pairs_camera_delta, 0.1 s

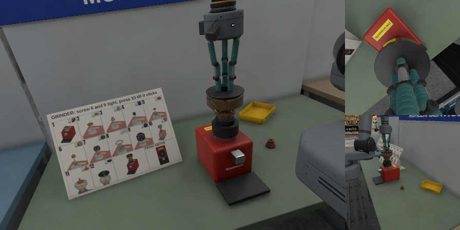R 154 -88 641, 13 89 44, 96 -22 16, 22. Base. Camera 542, -12 -89 -44

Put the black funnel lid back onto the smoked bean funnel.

position x=+0 y=+2 z=+1 rotation rx=+0.0 ry=-0.1 rz=+0.1 grip=-10 | base forward=+0 left=+0 turn_left=+0.0
